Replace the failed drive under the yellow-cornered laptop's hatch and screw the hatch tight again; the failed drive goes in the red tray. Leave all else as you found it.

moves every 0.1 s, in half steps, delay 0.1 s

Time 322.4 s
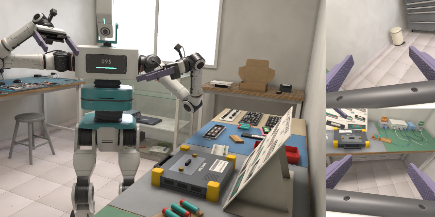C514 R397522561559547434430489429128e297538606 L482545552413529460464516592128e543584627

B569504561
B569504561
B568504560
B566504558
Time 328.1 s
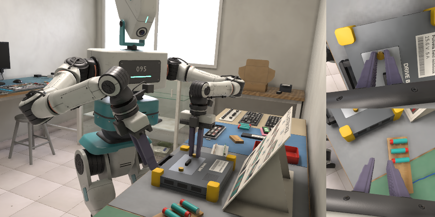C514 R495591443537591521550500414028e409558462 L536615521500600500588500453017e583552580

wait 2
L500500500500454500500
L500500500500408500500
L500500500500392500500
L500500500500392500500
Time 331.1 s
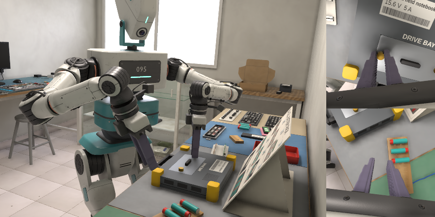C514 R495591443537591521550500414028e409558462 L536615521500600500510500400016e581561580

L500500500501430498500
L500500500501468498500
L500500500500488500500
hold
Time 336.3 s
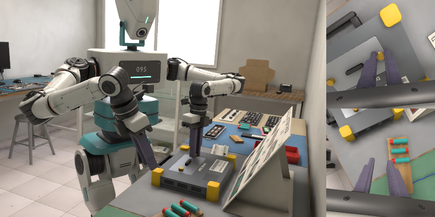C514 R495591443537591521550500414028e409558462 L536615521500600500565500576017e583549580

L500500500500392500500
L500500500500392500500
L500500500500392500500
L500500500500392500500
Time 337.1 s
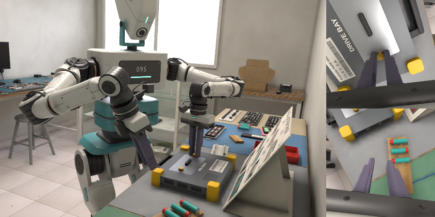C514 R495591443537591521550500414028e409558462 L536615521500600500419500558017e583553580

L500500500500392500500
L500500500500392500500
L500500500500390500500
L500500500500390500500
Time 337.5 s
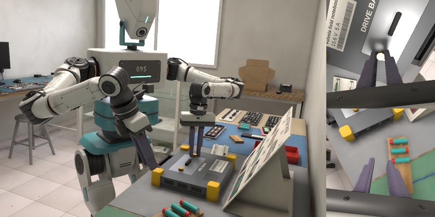C514 R495591443537591521550500414028e409558462 L536615521500600500402500480017e582555580

L500500500500392500500
L500500500500392500500
L500500500500392500500
L500500500500390500500
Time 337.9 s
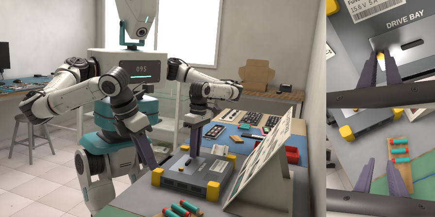C514 R495591443537591521550500414028e409558462 L536615521500600500449500414017e581558580

L500500500500390500500
L500500500500392500500
L500500500500398500511e497506498
L500500500500430500500
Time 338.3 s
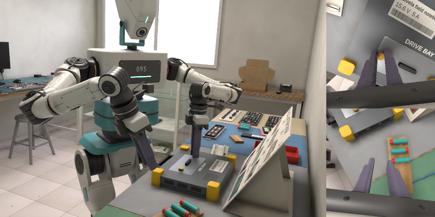C514 R495591443537591521550500414028e409558462 L536615521500600500529500404017e580561580

L500500500500466500500
hold
hold
hold
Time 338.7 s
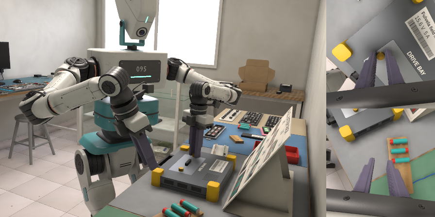C514 R495591443537591521550500414028e409558462 L536615521500600500559500419028e580562580

hold
hold
L500500500500546500500
L500500500500592500500
L500500500500606500500
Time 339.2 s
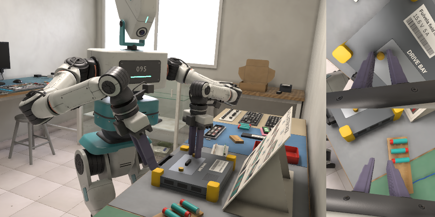C514 R495591443537591521550500414028e409558462 L536615521500600500547500412028e580561580

L500500500500608500500
L500500500500608500500
L500500500500608500500
L500500500500608500500
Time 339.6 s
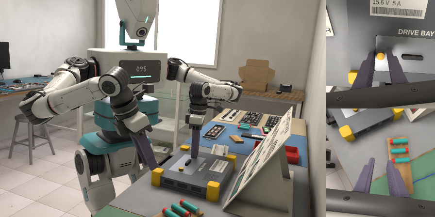C514 R495591443537591521550500414028e409558462 L536615521500600500468500405028e581559580

L500498500500610500500
L500500500500610500500
L501500498500608500500
L500500500500608500500
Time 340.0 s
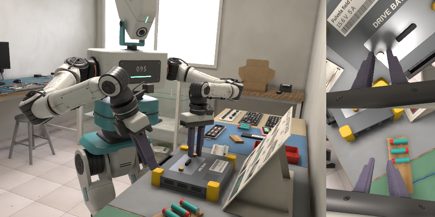C514 R495591443537591521550500414028e409558462 L536615521500600500408500460028e582556580

L500500500500608500500
L500500500500608500500
L500500500500608500500
L500500500502608501500
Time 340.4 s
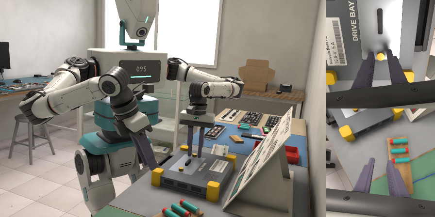C514 R495591443537591521550500414028e409558462 L536615521501600500408501540028e582554580

L500500500502608501500
L500500500500610500500
L500500500500610500500
L500500500500608500500
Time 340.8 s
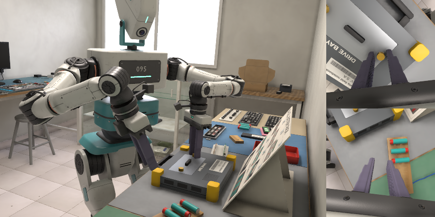C514 R495591443537591521550500414028e409558462 L536615521500600500467500595028e583552580

L500500500500608500500
L500498500500608500500
L500500500502608501500
L500500500502608501500
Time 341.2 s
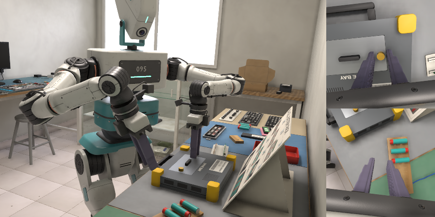C514 R495591443537591521550500414028e409558462 L536615521500600500547500588028e583550580

L500500500500610500500
L500500500500610500500
L500500500500608500500e501488498
L500500500500608500500
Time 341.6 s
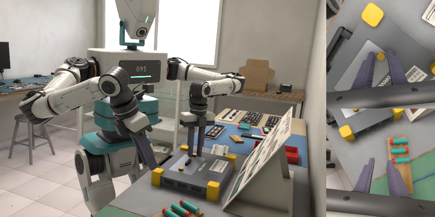C514 R495591443537591521550500414028e409558462 L536615521500600500597500525028e583549580

L500500500500602500484
L500500500500570500500
L500500500500534500500
hold
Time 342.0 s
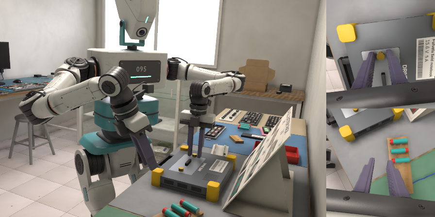C514 R495591443537591521550500414028e409558462 L536615521500600500590500456028e583547580

L500500500500502500500
hold
hold
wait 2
L500500500500454500500
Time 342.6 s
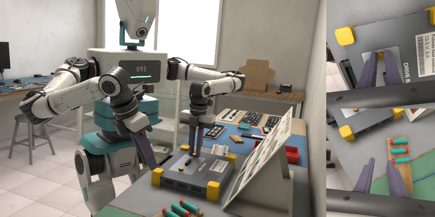C514 R495591443537591521550500414028e409558462 L536615521500600500588500452017e583547580

L500500500500408500500
L500500500500392500500
L500500500500392500500
L500500500500392500500
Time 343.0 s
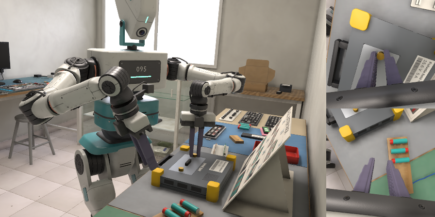C514 R495591443537591521550500414028e409558462 L536615521500600500599500515017e583548580

L500500500500392500500e500500500
L500500500500392500500
L500500500500392500500
L500500500500392500500
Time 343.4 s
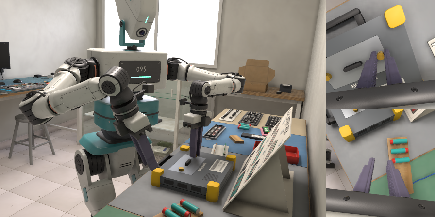C514 R495591443537591521550500414028e409558462 L536615521500600500556500583017e583549580

L498500499500390500500
L498500499500390500500
L498500499500392500500
L498500499500392500500
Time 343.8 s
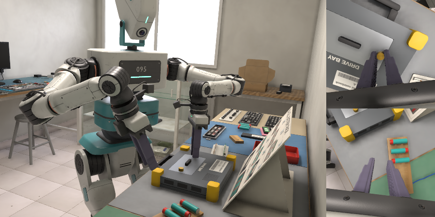C514 R495591443537591521550500414028e409558462 L536615521500600500477500597017e583551580

L498500499500392500500
L498500499500392500500
L498500499500392500500
L498500499500390500500
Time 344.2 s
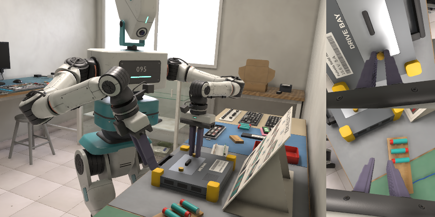C514 R495591443537591521550500414028e409558462 L536615521500600500413500550017e582553580

L498500499498390499500
L499500497498392499500e501504503
L499500497500392500500
L501500498500392500500
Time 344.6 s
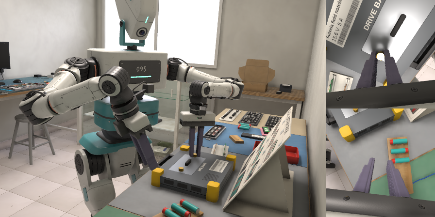C514 R495591443537591521550500414028e409558462 L536615521500600500405500470017e582555580

L501500498500392500500
L501500498498390499500
L501500498498390499500
L501500498500392500500
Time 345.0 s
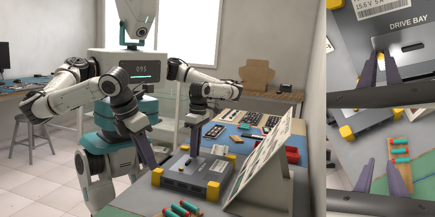C514 R495591443537591521550500414028e409558462 L536615521500600500458500409017e581558580

L500500500500392500500
L500500500500392500500
L500500500500398500511
L500500500500430500500
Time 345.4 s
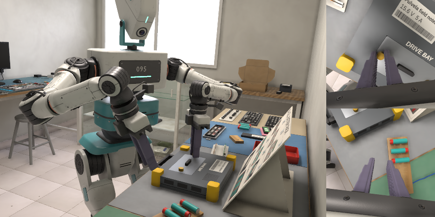C514 R495591443537591521550500414028e409558462 L536614521500600500537500407017e580561580

L500500500500466500500
L500500500500488500500
hold
hold
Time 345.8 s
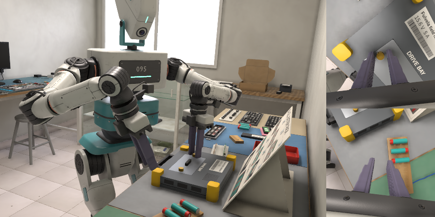C514 R495591443537591521550500414028e409558462 L536614521500600500559500419028e580562580

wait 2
L500500500500546500500
L500500500500592500500
L500500500500608500500
L500500500500608500500
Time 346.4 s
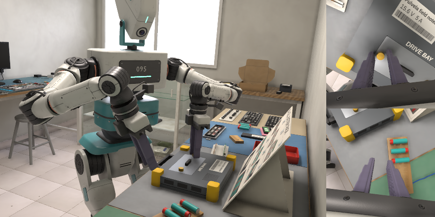C514 R495591443537591521550500414028e409558462 L536614521500600500518500402028e580561580

L500500500500608500500
L500500500500608500500
L500500500500608500500
L500500500500610500500e506480501
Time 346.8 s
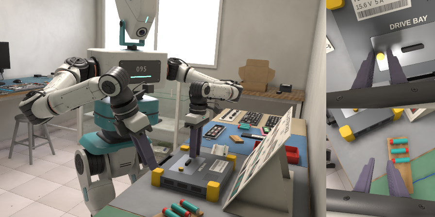C514 R495591443537591521550500414028e409558462 L536615521500600500440501420028e581558580

L500500500500610500500
L500500500499608502500
L500500500500608500500
L500498500500608500500
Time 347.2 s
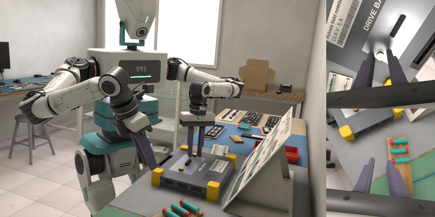C514 R495591443537591521550500414028e409558462 L536615521500600500401500490028e582555580

L500500500500608500500
L500500500500608500500
L500500500500608500500
L500500500500608500500
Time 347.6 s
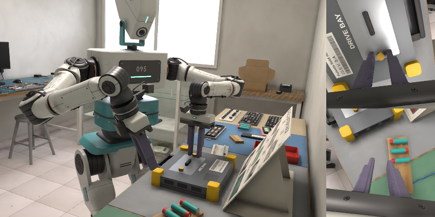C514 R495591443537591521550500414028e409558462 L536614521500600500425500566028e583553580

L500500500502608501500
L500500500502610501500
L500500500500610500500
L500500500500608500500
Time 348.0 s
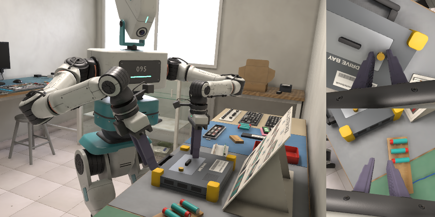C514 R495591443537591521550500414028e409558462 L536615521500600500498500600028e583551580

L500500500500608500500
L500500500500608500500
L500500500500608500500
L500500500500608500500
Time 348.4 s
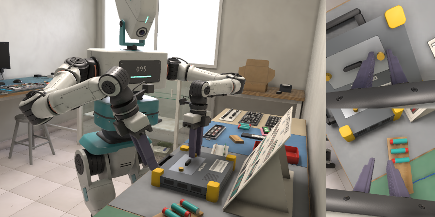C514 R495591443537591521550500414028e409558462 L536615521500600500572500570028e583549580

L500500500500608500500
L500500500500610500500
L500500500500610500500
L500500500500602500485
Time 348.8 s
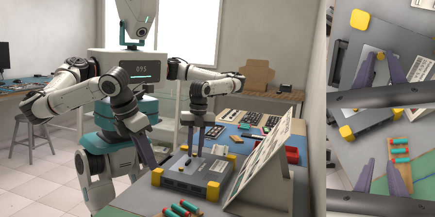C514 R495591443537591521550500414028e409558462 L536615521500600500600500494028e583548580

L500500500500568500500
L500500500500532500500
L500500500500512500500
hold
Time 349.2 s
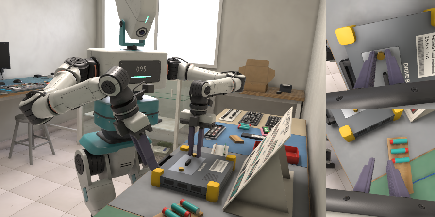C514 R495591443537591521550500414028e409558462 L536615521500600500588500452017e583547580

hold
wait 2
L500500500500454500500e499494497
L500500500500408500500
L500500500500392500500
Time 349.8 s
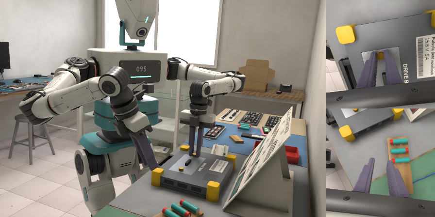C514 R495591443537591521550500414028e409558462 L536615521500600500593500465017e583547580

L500500500500392500500
L500500500500392500500
L500500500500392500500
L500500500500392500500
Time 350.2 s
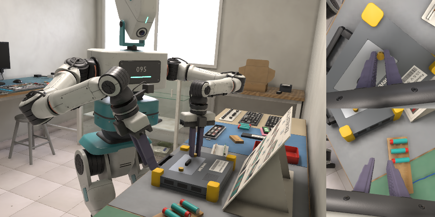C514 R495591443537591521550500414028e409558462 L536615521500600500590500544017e583548580

L500500500500392500500
L500500500500390500500
L500500500500390500500
L498500499500392500500
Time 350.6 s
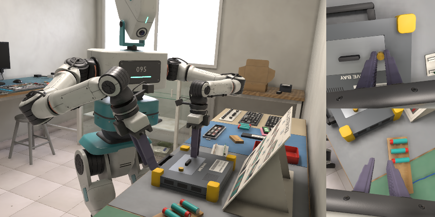C514 R495591443537591521550500414028e409558462 L536615521500600500528500596017e583550580

L498500499500392500500
L498500499500392500500
L500500500500392500500e501504503
L500500500499392502500
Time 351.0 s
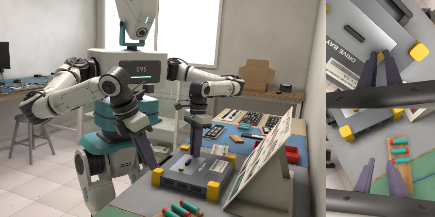C514 R495591443537591521550500414028e409558462 L536614521500600500449500586017e583552580

L500500500500390500500
L498500499500390500500
L498500499500392500500
L500500500498392499500
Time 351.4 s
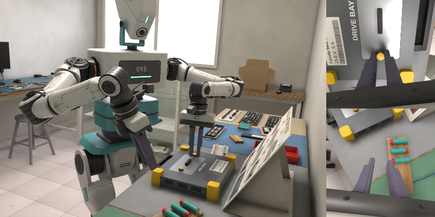C514 R495591443537591521550500414028e409558462 L536614521500600500402500520017e582554580

L500498500498392499500
L500500500500392500500
L500500500500390500500
L500500500500390500500e498504499
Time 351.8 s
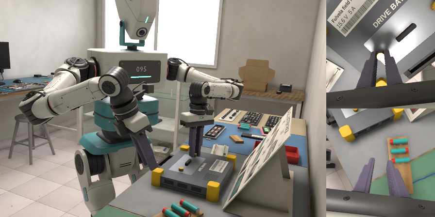C514 R495591443537591521550500414028e409558462 L536614521500600500418500442017e582557580

L500498500500392500500
L500498500500392500500
L500500500500392500500
L500498500500392500500
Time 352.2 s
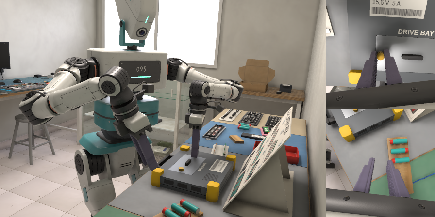C514 R495591443537591521550500414028e409558462 L536614521500600500487500401017e581558580

L500498500500398500511
L500498500500430500500
L500500500500466500500
L500500500500488500500
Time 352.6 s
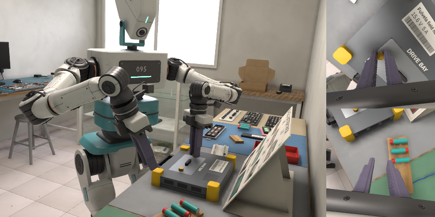C514 R495591443537591521550500414028e409558462 L536614521500600500554500416017e580561580

hold
hold
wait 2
L500500500500546500500
L500500500500592500500
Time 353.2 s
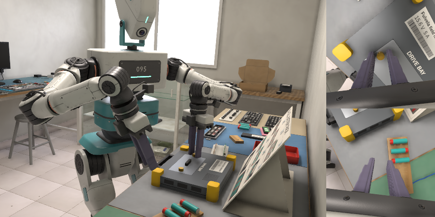C514 R495591443537591521550500414028e409558462 L536614521500600500559500419028e580561580

L500498500500608500500
L500500500500608500500
L500500500500608500500
L500500500500608500500
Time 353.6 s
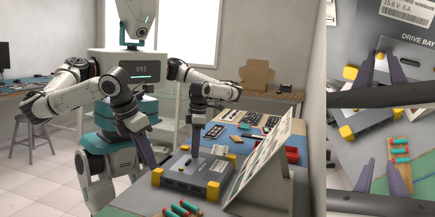C514 R495591443537591521550500414028e409558462 L536614521500600500488500401028e581559580

L500500500500608500500
L500500500500608500500
L500500500500610500500
L500500500500610500500
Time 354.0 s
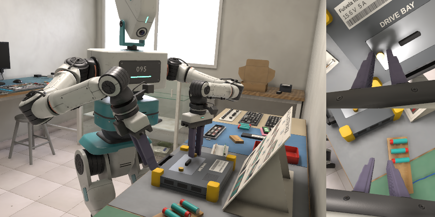C514 R495591443537591521550500414028e409558462 L536614521500600500419500442028e582556580

L500500500500608500500
L500500500500608500500
L500500500500608500500
L500500500500608500500
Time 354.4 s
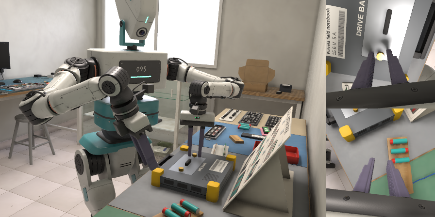C514 R495591443537591521550500414028e409558462 L536614521501600500402501520028e582554580

L500500500502608501500
L500500500502610501500
L500500500500610500500
L500500500500608500500
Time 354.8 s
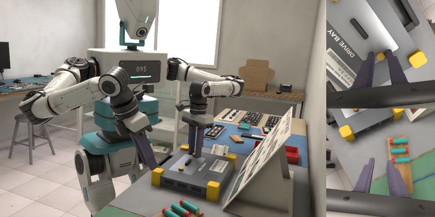C514 R495591443537591521550500414028e409558462 L536614521500600500449500586028e583552580

L500500500500608500500e503484499
L500500500500608500500
L500498500500608500500
L500498500500608500500
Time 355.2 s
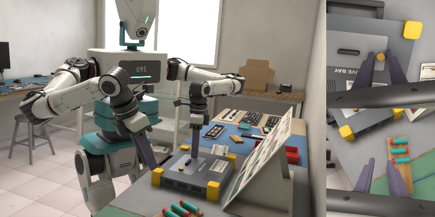C514 R495591443537591521550500414028e409558462 L536614521500600500528500596028e583549580

L500500500500610500500
L500502500502610501500
L500500500500608500500
L500500500500608500500
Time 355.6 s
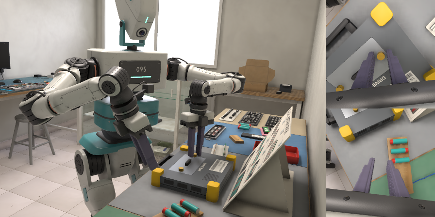C514 R495591443537591521550500414028e409558462 L536614521500600500590500544028e583548580

L500500500500608500500
L500500500500602500484
L500500500500570500500
L500500500500534500500
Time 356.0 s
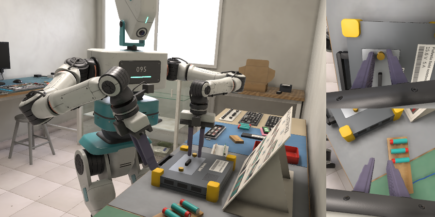C514 R495591443537591521550500414028e409558462 L536614521500600500594501466028e583547580

L500500500500512500500
hold
hold
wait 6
L497500501500458500500
